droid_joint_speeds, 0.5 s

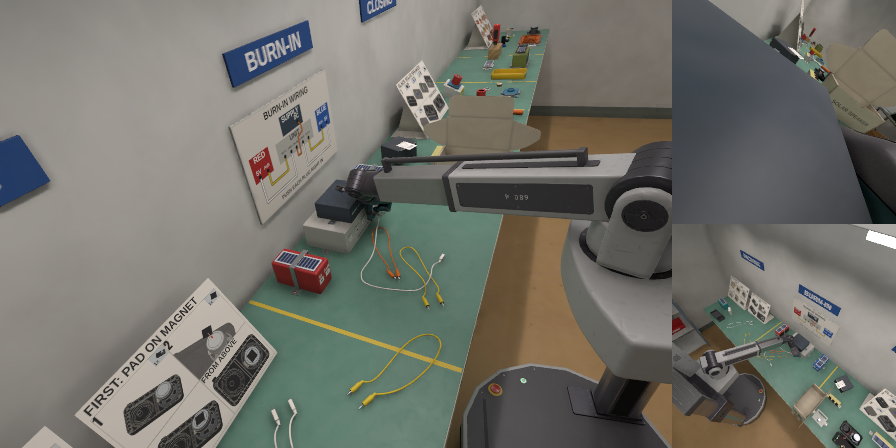R joints 27 76 197 -38 -74 98, 616 -405 34, 6 -1 -100, -40 -92 -1, 0, tips 17 35 104, 19 60 104, 7 33 70, -8 29 64, -17 31 56. Torso joints 702. Base. Camera 373 633 785, 29 -76 -58, -96 -25 -15

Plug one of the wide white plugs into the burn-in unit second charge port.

[0.00, 0.00, 0.003, 0.00, -0.01, 0.01, 1.00, 0.004, 0.026, -0.017, 0.006, -0.022, -0.019, 0.000, 0.000, 0.000, 0.000, 0.000, 0.000, 0.000, 0.000, 0.000, 0.000, 0.000, 0.000, 0.000]
